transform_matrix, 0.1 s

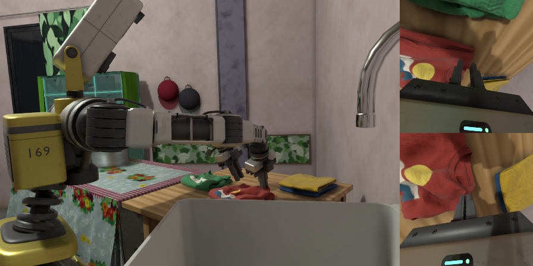R 661 -48 61, 34 20 -92, 94 1 35, 2. L 669 99 59, 31 -23 -92, 94 21 26, 18. Base. Camera -169 -877 400, 56 82 -12, 82 -56 -5
right matrix: -0.080 0.938 0.337 0.661 0.979 0.011 0.201 -0.048 0.185 0.346 -0.920 0.061; gripper: 0.002
left matrix: -0.130 0.943 0.306 0.669 0.951 0.206 -0.229 0.099 -0.279 0.261 -0.924 0.059; gripper: 0.018
base: 0.000 0.000 0.000

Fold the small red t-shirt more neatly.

right matrix: -0.080 0.938 0.337 0.661 0.980 0.012 0.200 -0.048 0.183 0.346 -0.920 0.061; gripper: 0.000
left matrix: -0.235 0.921 0.311 0.672 0.914 0.318 -0.252 0.102 -0.331 0.225 -0.917 0.059; gripper: 0.024
